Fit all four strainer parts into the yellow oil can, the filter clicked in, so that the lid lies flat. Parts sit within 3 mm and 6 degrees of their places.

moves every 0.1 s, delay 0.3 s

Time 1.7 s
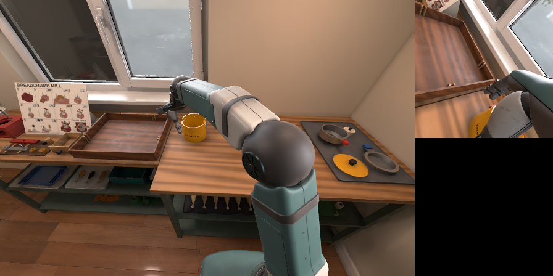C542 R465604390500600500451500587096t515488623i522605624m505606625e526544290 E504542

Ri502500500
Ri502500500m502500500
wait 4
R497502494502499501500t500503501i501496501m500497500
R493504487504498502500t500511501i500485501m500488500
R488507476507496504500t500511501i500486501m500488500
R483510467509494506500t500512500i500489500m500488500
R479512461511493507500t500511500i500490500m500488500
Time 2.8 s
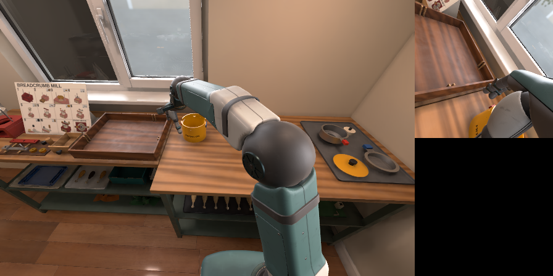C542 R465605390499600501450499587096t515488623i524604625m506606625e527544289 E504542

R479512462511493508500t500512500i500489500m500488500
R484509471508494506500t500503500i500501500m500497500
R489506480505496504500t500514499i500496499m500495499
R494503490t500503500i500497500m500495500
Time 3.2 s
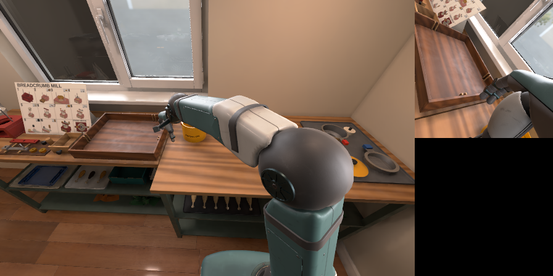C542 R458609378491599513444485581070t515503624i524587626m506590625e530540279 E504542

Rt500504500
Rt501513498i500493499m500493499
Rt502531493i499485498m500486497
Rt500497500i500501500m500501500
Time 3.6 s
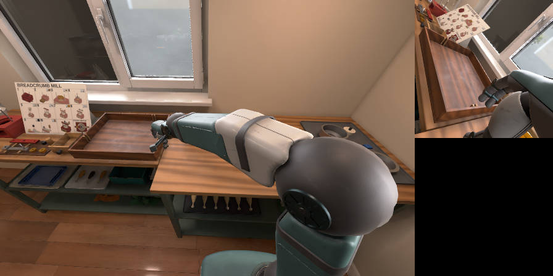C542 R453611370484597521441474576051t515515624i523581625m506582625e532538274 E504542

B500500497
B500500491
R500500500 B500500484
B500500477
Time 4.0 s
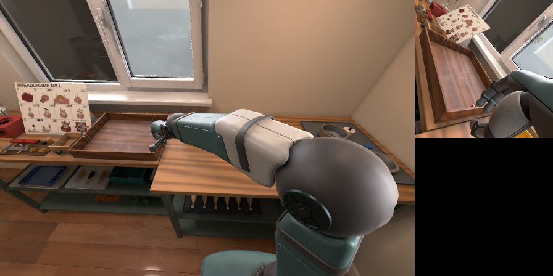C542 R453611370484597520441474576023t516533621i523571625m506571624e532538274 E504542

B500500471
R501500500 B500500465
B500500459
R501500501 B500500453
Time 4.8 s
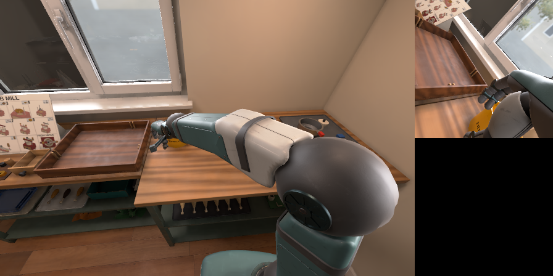C542 R453611370484597520441474576050t515514624i524579625m506579625e532538274 E504542

B500500429
R501500500 B500500424
B500500421
B500500418
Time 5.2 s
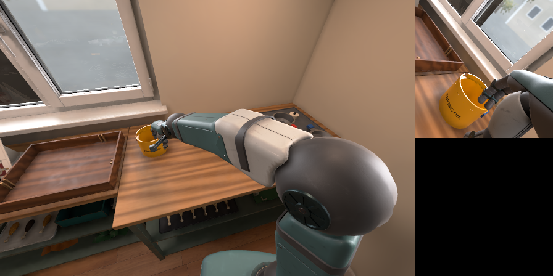C542 R453611370484597520441474576050t515514624i524579625m506579625e532538274 E504542

B500500416
B500500413
B500500412
R501499501 B500500411
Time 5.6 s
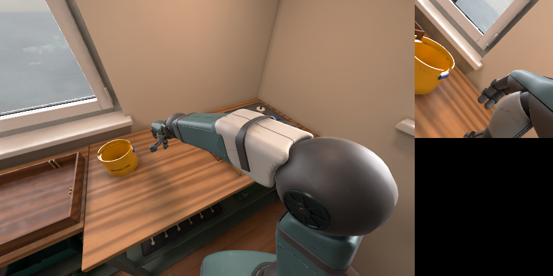C542 R453611370484597520441474576050t515514624i524579625m506579625e532538274 E504542

B500500410
B500500410
B500500411
B500500412
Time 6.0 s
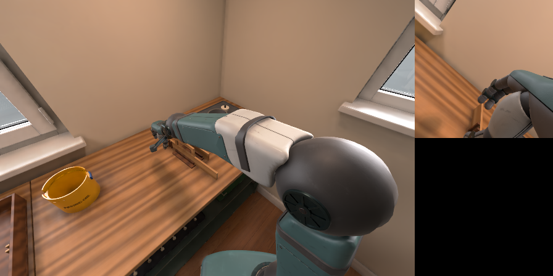C542 R453611370484597520441474576050t515514624i524579625m506579625e532538274 E504542

B500500413
B500500414
B500500417
B500500420
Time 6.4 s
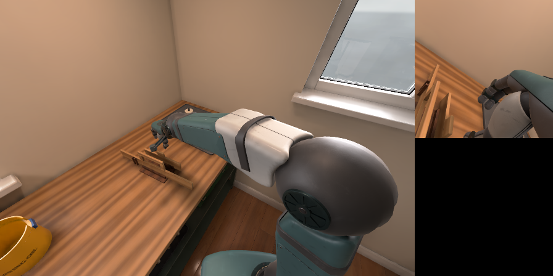C542 R453611370484597520441474576050t515514624i524579625m506579625e532538274 E504542

R500500500 B500500424
B500500428
B500500432
B500500437
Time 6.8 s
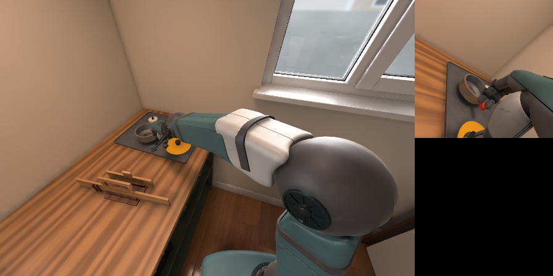C542 R453611370484597520441474576050t515514624i524579625m506579625e532538274 E504542

B500500441
R500500499 B500500447
B500500451
B500500458
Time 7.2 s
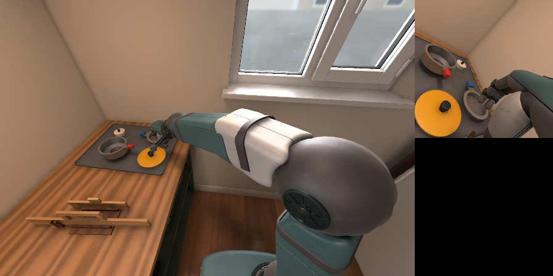C542 R453611370484597520441474576050t515514624i524579625m506579625e532538274 E504542

B500500464
R500500500 B500500470
B500500476
B500500483
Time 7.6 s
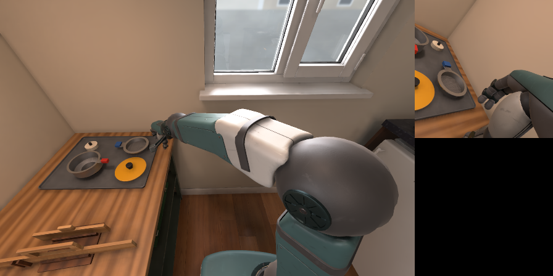C542 R453611370484597520441474576050t515514624i524579625m506579625e532538274 E504542

R499500499 B500500490
B501500497
R500500500 B506500506
B514500518
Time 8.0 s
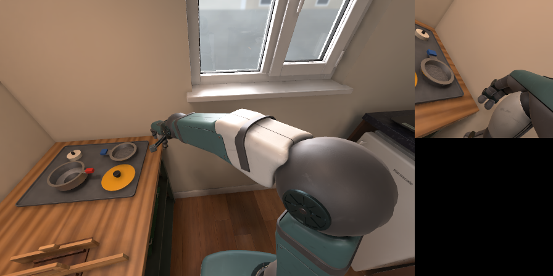C542 R453611370484597520441474576050t515514624i524579625m506579625e532538274 E504542

B525501532
R499500501 B535501544
R499500500 B544502554
B551503563
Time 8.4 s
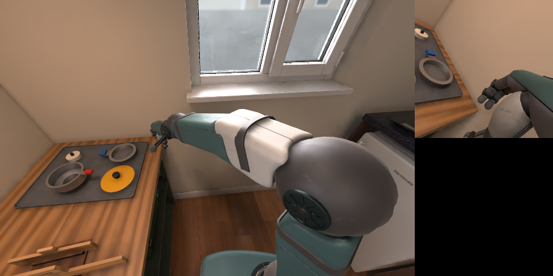C542 R453611370484597520441474576050t515514624i524579625m506579625e532538274 E504542

R499500499 B557504571
B561504575
R499501500500500500500 B564505578
B566505581
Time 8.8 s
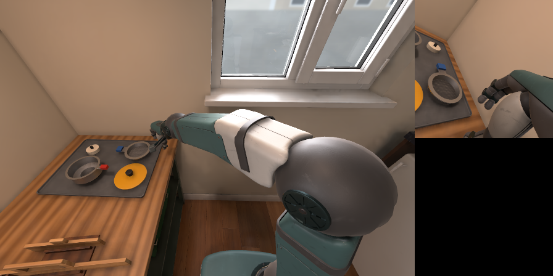C542 R452611369484597520441474576050t515514624i524579625m506579625e532538274 E504542

B566505580
B564505577
B560504573
B554504566
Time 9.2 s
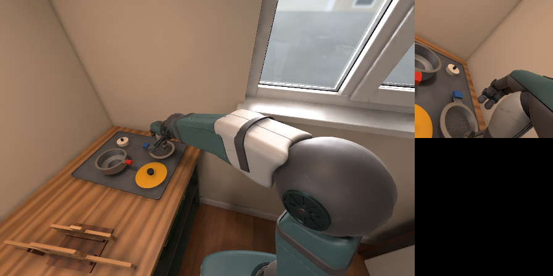C542 R452611369484597520440474576050t515514624i524579625m506579625e532538274 E504542

R500499500 B547503557
R500499499 B540503548
B531502537
R501500500 B522501525
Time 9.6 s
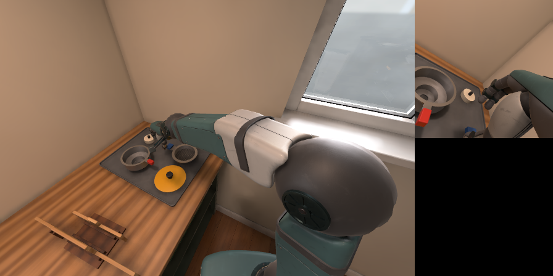C542 R452612369484597520440474576050t515514624i524579625m506579625e532538273 E504542

R501499499 B511501512
R502499500
hold
hold
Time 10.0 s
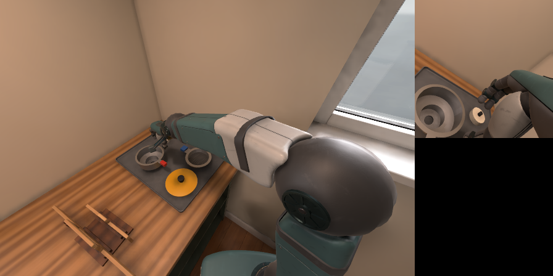C542 R452612369484597520440474576050t515514624i524579625m506579625e532538274 E504542

hold
hold
hold
hold
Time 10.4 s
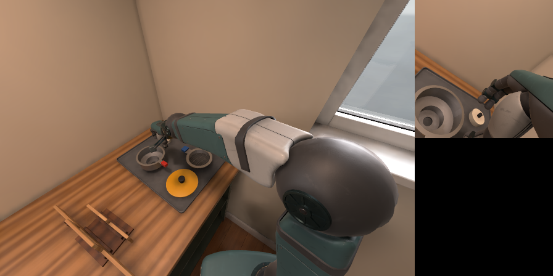C542 R453611370484597520441474576050t515514624i524579625m506579625e532538274 E504542

hold
R501507500 B500500500
R502515499
R503524499
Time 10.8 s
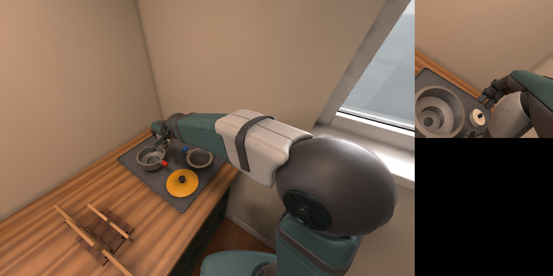C542 R453611370484597520441474576050t515514624i524579625m506579625e532538274 E504542

R504530499500501500500
R504535499
R502533498500500500500
R496525489500498500500
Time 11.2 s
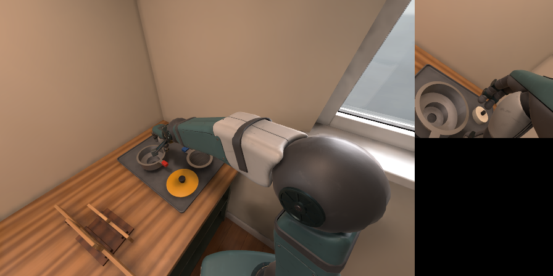C542 R453617369484597521441474576050t515514624i524579625m506579625e531538275 E504542

R489517479500496500500
R480508471500493500500
R472502469500491500500
R466500471500491500500
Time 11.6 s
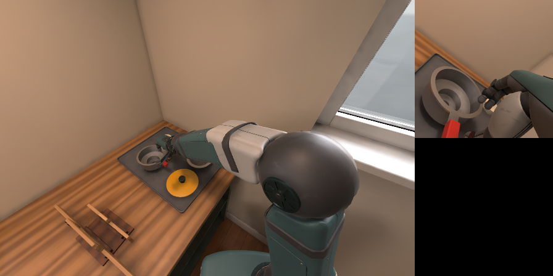C542 R454630367484597520440474576050t515514624i524579625m506579625e529540278 E504542

R461500475500491500500
R457500483500492500500
R454500490500493500500
R454500499500495501500
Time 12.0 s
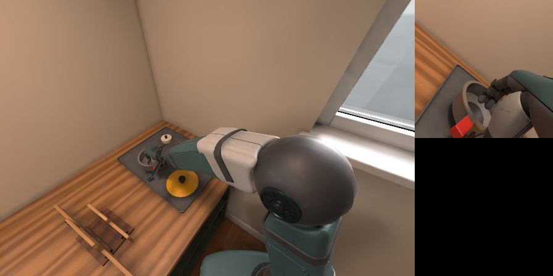C542 R443632356482597519432474569050t515514624i524579625m506579625e526540277 E504542

R455500507500496501500
R459499516
R464500520
R475500519
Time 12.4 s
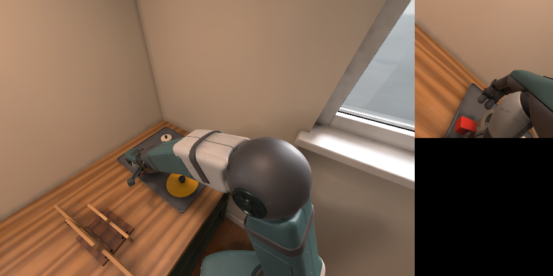C542 R425632352480597517426474562050t515514624i524579625m506579625e518543280 E504542

R485500515
R494499509
hold
hold
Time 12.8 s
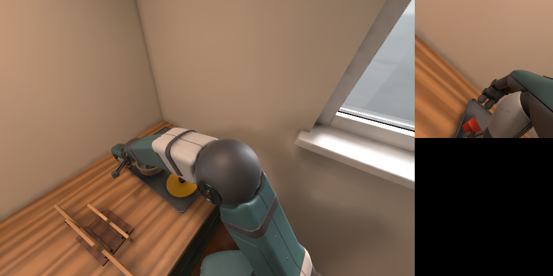C542 R411632359480597516424474560050t515514624i524579625m506579625e508550287 E504542

hold
hold
R499500502
R498499504499501500500
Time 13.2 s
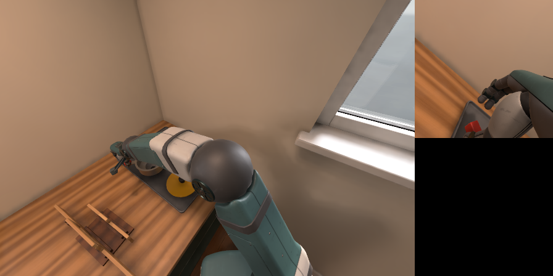C542 R409632362480596517425474560050t515514624i524579625m506579625e506552288 E504542

R498500505
R499499503500500500500
R500493502
R502486504501501501500t500507500i500494500m500495500
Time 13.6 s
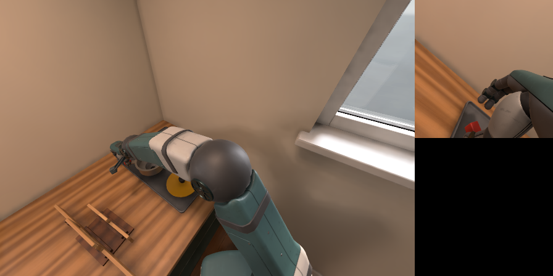C542 R409632363480597516425474561050t515514624i524579625m506579625e506552289 E504542

R511482515503503504500t500513500i500488500m500489500
R521483528506506507500t500512500i500488500m500488500
R531490542511508511500t500504500i500498500m500498500
R536497550513510513500t501519495i499491498m500491497
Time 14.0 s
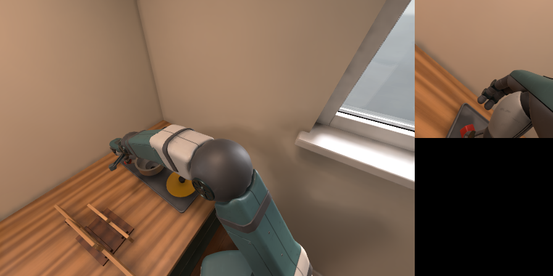C542 R409628365479596517426473561044t515517624i524576625m506576625e506552289 E504542

R539504555507511507500t500503500i500497500m500497500
R538508558497511498500t501512496i499491498m500492498
R536511561486511488500t499494502i501501501m500501502
R535514560478510482500
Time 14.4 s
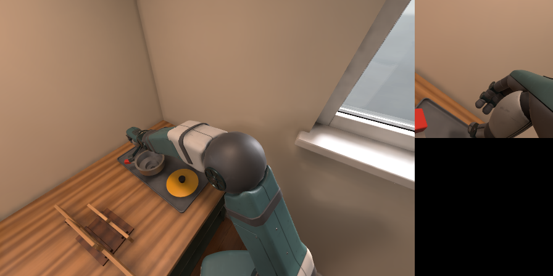C542 R421625383468589534439454564017t516533623i523565625m506566624e512550291 E504542

R532515553477509482500
R527516544481507486500
R519515528488504491500
R511512515494502496500t500499500
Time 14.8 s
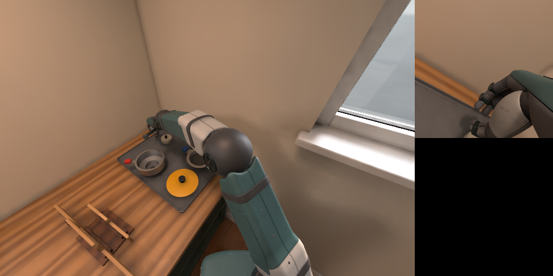C542 R436630406488598516444480580019t515530624i524564625m506565625e511558304 E504542

R505506506498501499500
hold
R501500501500500500500
hold
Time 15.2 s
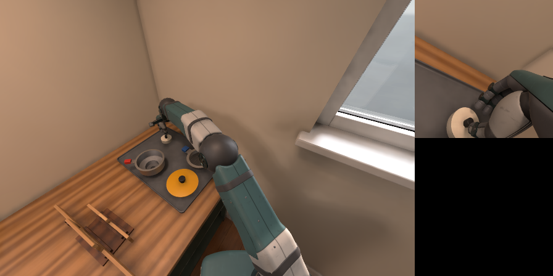C542 R443636415500600500447500585021t515529624i524565626m506565626e508573317 E504542

hold
R500504500
R499508500
R499514500
R500518500t500504500i500494500m500494500
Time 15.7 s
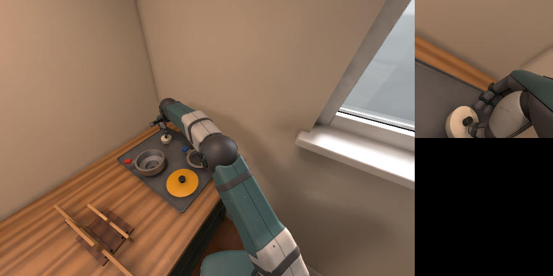C542 R444636416500600500448500585022t515529624i524565626m506565626e508574318 E504542

R500516500
R500511500t500504501i500494500m500494500
R500506500t500504500i500494499m500494499
Rt500504500i500494500m500494500
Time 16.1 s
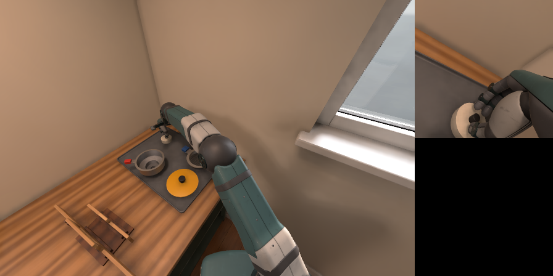C542 R443642416500600500448500585017t515530624i524562626m506562626e508575318 E504542

Rt500506500i500494500m500495500
Rt501504499i499499499m500499499
Rt501510497i498497498m500497497
Rt502516494i498494497m500493496
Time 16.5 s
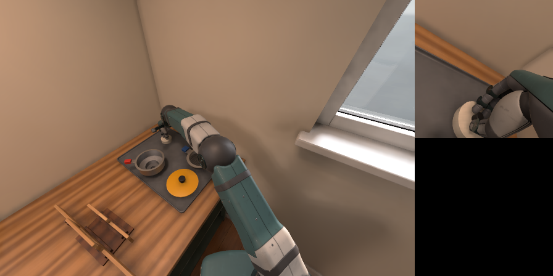C542 R443644416500600500448500585007t515533625i524556626m506556626e507576319 E504542

R500499500t502517494i498492497m500492496
R500494499i498491497m499491496
R500487498
R499477491500499500500
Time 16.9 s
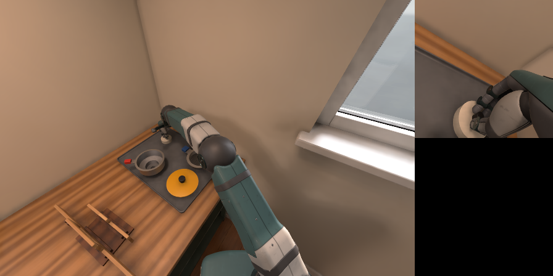C542 R443645416500600500448500585005t515536624i524556625m507556625e507576319 E504542

R498470481500498500500t501516494
R496468466500497500500
R494469453500495500500
R493472445500494500500
